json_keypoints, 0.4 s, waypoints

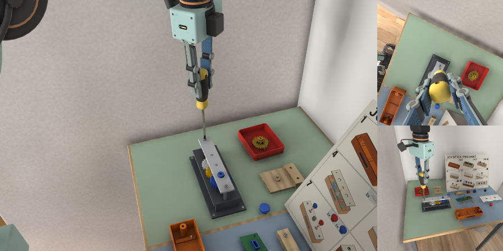R 511 349 245, 0 1 -100, 75 66 1, 31. Base. Camera 362 -263 652, 14 76 -64, 97 -24 -7
{"arm": {"points": [510.7, 347.7, 365.1, 491.9, 332.0, 244.9, 530.2, 365.3, 245.3]}, "base": [0.0, 0.0, 0.000]}

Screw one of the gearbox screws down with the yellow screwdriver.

{"arm": {"points": [511.8, 349.3, 361.0, 489.7, 347.2, 241.0, 534.4, 353.0, 241.1]}}
